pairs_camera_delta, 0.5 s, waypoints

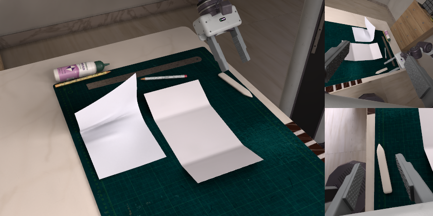R 183 -108 924, 41 91 2, -82 38 -42, 59. L 360 -194 520, -89 19 41, 6 -85 53, 104. Camera 583, -1 -76 -65

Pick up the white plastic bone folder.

R: position x=+6 y=+45 z=+27 rotation rx=+0.1 ry=+0.4 rz=+0.4 grip=-17 | L: position x=+0 y=+0 z=+0
